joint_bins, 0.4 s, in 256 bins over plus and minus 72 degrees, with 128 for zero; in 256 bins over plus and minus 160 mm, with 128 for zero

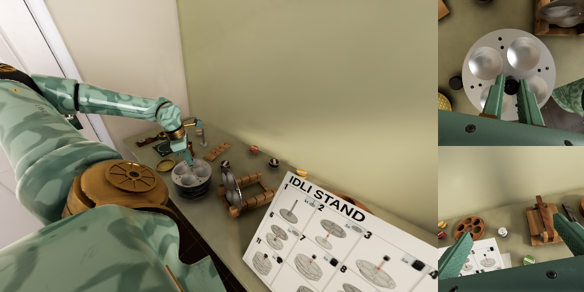R joints 30 110 19 135 -105 64 29, 440 -296 455, 85 18 -50, 22 -98 1, 110. L joints 64 128 -72 127 -91 64 -40, 268 514 167, 24 -8 -97, -35 -94 -1, 18. Torso joints 283. Base. Head 59 34. Camera 134 75 537, 43 70 -56, 85 -52 0

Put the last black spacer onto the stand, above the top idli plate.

128 128 128 128 128 128 128 255 128 128 127 128 128 127 128 0 128 128 128 128 128 128
